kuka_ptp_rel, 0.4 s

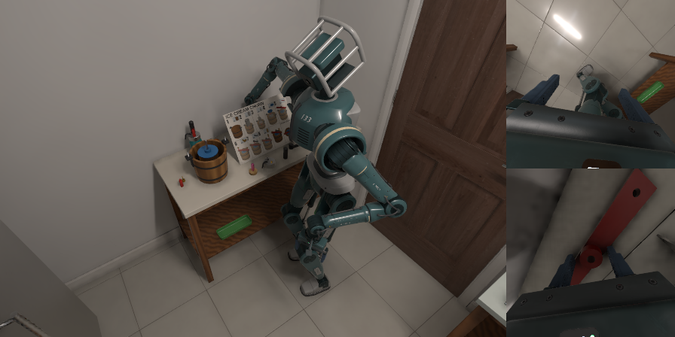R joints 66 91 -125 71 -60 36 -103, 198 -662 784, 1 0 -100, -92 39 -1, 60. L joints -44 19 6 126 20 -80 50, 159 302 753, 3 -2 -100, 69 -72 4, 110. Torso joints 468. Base. Camera 500 973 1939, -13 -73 -68, -97 22 -6

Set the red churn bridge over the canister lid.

R: PTP_REL {A1 0.02, A2 0.55, A3 0.10, A4 0.79, A5 -0.76, A6 -0.65, A7 0.01}
R: GRIP(19.8)
